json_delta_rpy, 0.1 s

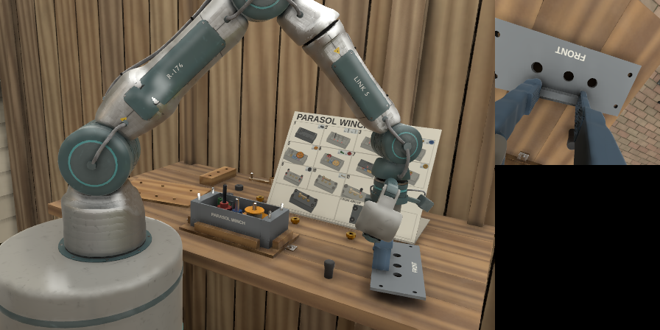R 429 -379 43, -5 -3 -100, -90 -44 5, 59. Base. Camera -350 -740 465, 70 67 -27, 70 -72 4

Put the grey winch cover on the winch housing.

{"arm": {"position": {"x": -0.7, "y": 18.6, "z": 9.5}, "rotation": {"roll": -0.2, "pitch": -0.5, "yaw": -5.4}, "grip": 0.50}}
